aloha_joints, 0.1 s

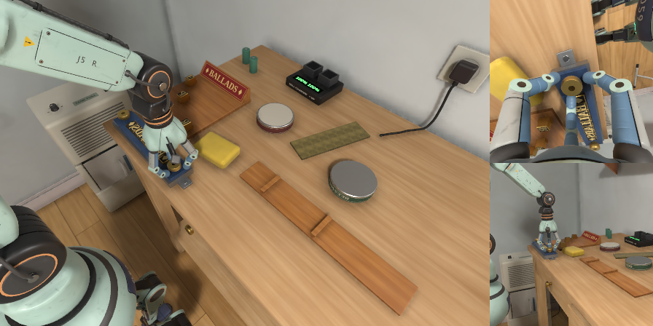R joints -8 -6 131 -2 47 -124, 305 44 1037, 1 0 -100, -68 73 -1, 41, tips 0 -29 147, 25 15 146, -25 14 146. Torso joints 277. Base. Camera 139 -393 1577, 43 46 -78, 73 -68 0
[-0.144, -0.097, 2.280, -0.030, 0.817, -2.161, 0.29, 0.000, -0.029, 0.147, 0.025, 0.015, 0.146, -0.025, 0.014, 0.146, 0.277, 0.000, 0.000, 0.000]

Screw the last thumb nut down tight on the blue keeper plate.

[-0.141, -0.098, 2.281, -0.025, 0.816, -2.630, 0.28, 0.000, -0.026, 0.147, 0.022, 0.013, 0.146, -0.022, 0.013, 0.146, 0.277, 0.000, 0.000, 0.000]
